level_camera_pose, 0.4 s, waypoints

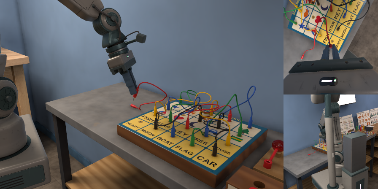R -26 253 743, 35 93 -9, -25 0 -97, 10. Base. Camera 1222, 0 34 94, 100 0 0
R493563436535593491475500403010 B500500500

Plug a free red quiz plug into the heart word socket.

R498574433549584477458499409000
